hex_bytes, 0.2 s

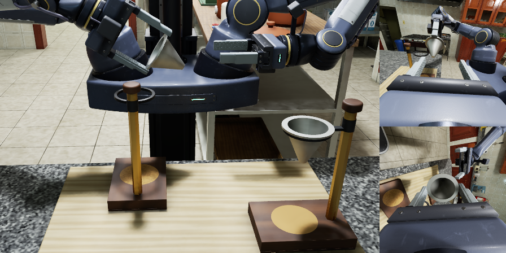R -69 215 796, 84 53 7, 53 -85 4, 79. L 70 229 841, -100 0 -8, -8 0 100, 86. Base. Camera 1271, 0 43 90, 100 -1 0

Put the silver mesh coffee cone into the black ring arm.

72582576FB4F8007FB5617FF7FE7F980080080037A800800800
